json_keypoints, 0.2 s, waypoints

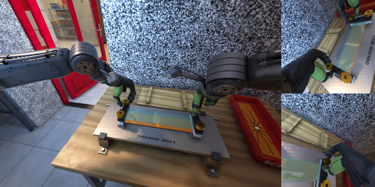R 443 -127 132, 0 0 -100, 95 -30 -1, 29, tips 15 25 125, 23 69 125, 7 69 126, -10 41 62, -22 40 57. L 440 142 130, -2 1 -100, -81 59 2, 27, tips 14 -25 124, 23 -67 125, 6 -68 125, -10 -43 56, -22 -42 51. Base. Camera 107 17 430, 79 15 -59, 18 -98 0
{"right": {"points": [443.5, -127.4, 252.3, 419.5, -119.5, 132.5, 466.3, -134.3, 132.2], "thumb": [15.0, 24.7, 124.6], "index": [23.3, 68.6, 125.4], "middle": [6.6, 69.1, 125.6], "ring": [-10.2, 40.8, 62.4], "little": [-21.8, 40.1, 57.4]}, "left": {"points": [441.9, 140.6, 250.0, 420.9, 155.5, 130.5, 458.9, 127.7, 129.6], "thumb": [14.0, -25.4, 123.9], "index": [23.1, -67.1, 125.4], "middle": [5.5, -67.7, 124.9], "ring": [-10.0, -43.1, 55.7], "little": [-21.9, -41.7, 51.1]}, "base": [0.0, 0.0, 0.000]}

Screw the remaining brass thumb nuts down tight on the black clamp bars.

{"right": {"points": [442.4, -129.4, 252.3, 418.3, -131.1, 132.3, 466.6, -126.5, 132.4], "thumb": [14.9, 25.2, 124.6], "index": [23.4, 68.6, 125.2], "middle": [6.6, 68.9, 125.6], "ring": [-10.2, 40.8, 63.6], "little": [-21.6, 39.6, 58.7]}, "left": {"points": [440.7, 140.1, 251.0, 416.6, 145.7, 131.2, 461.9, 135.5, 130.7], "thumb": [13.9, -25.5, 123.9], "index": [23.8, -66.1, 125.2], "middle": [5.4, -67.4, 125.7], "ring": [-10.1, -43.3, 55.5], "little": [-21.5, -41.7, 51.1]}, "base": [-0.1, 0.0, 0.000]}
